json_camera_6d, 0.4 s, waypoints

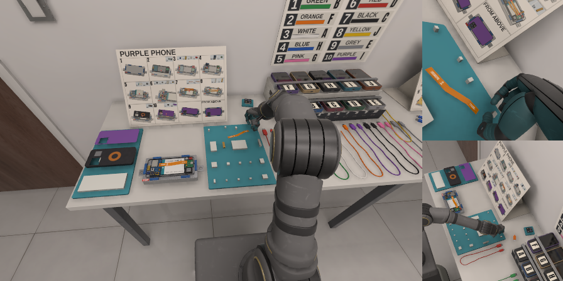R 162 -57 764, 0 68 73, -36 -69 63, 8, tips 15 25 90, 15 54 92, 6 36 62. Base. Head -5 48. Camera 555, 0 -67 -74
{"arm": {"position": [0.162, -0.057, 0.764], "rotation": [-0.934, 0.262, -0.242, -0.357, -0.686, 0.634], "gripper": 0.008, "thumb": [0.015, 0.025, 0.090], "index": [0.015, 0.054, 0.092], "middle": [0.006, 0.036, 0.062]}, "base": [0.000, 0.000, 0.000], "head": [-0.086, 0.838]}

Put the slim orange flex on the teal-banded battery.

{"arm": {"position": [0.154, -0.040, 0.777], "rotation": [-0.935, 0.263, -0.238, -0.355, -0.686, 0.635], "gripper": 0.008, "thumb": [0.015, 0.025, 0.090], "index": [0.015, 0.054, 0.092], "middle": [0.006, 0.036, 0.062]}, "base": [0.000, 0.000, 0.000], "head": [-0.088, 0.837]}
